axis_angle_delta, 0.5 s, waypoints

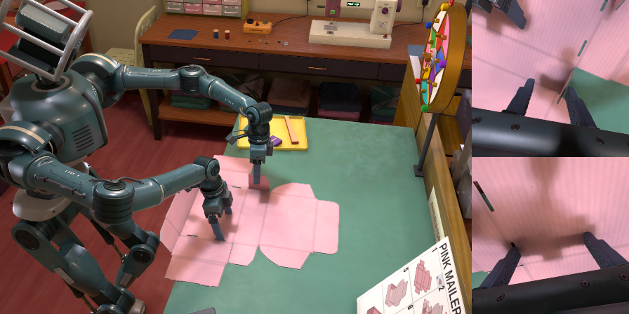R 532 -72 877, 22 0 -97, -1 100 0, 101. L 603 82 949, 1 -14 -99, -14 98 -14, 50. Base. Camera 765 -1011 1848, -16 78 -60, 98 20 -1

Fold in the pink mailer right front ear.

right position: 0.0 -0.1 -1.7; rotation: -0.30 0.95 0.13 0.4; gripper: 10.2
left position: -3.7 -0.1 1.7; rotation: -0.05 0.19 0.98 21.9
